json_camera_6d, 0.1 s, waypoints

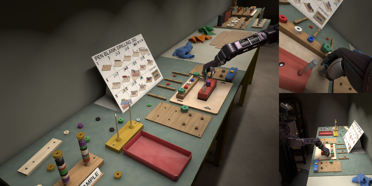R 393 -88 1232, 5 86 50, -74 -31 60, 10, tips 12 27 104, 20 50 105, 5 49 105, -9 36 47, -18 35 43. Base. Camera 588, -5 -86 -51
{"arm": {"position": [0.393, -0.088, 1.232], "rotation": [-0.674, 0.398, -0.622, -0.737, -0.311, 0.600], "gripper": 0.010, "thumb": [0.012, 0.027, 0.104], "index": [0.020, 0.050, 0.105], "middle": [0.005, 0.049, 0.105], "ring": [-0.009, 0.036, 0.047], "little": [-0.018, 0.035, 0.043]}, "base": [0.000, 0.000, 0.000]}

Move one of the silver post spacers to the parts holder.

{"arm": {"position": [0.391, -0.109, 1.220], "rotation": [-0.671, 0.399, -0.625, -0.740, -0.306, 0.599], "gripper": 0.030, "thumb": [0.012, 0.017, 0.104], "index": [0.020, 0.062, 0.106], "middle": [0.004, 0.061, 0.105], "ring": [-0.008, 0.035, 0.049], "little": [-0.018, 0.034, 0.044]}, "base": [0.000, 0.000, 0.000]}
